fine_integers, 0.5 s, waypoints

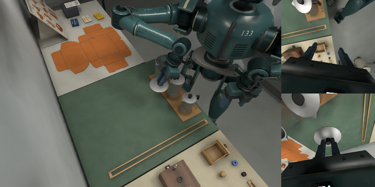R 345 -190 982, 24 -24 -94, 71 71 0, 19. L 330 130 1021, 0 0 -100, -56 83 0, 70. Base. Camera 873 12 1674, -50 -29 -82, -51 86 0
34478,-18996,98184,10735,25981,-1916,1852,32996,12951,102070,9278,-29978,35,7038,0,0,0

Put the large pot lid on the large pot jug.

29368,-13078,100702,10769,26021,-1926,962,32960,12955,102057,9276,-29976,44,7038,-3,-3,-2
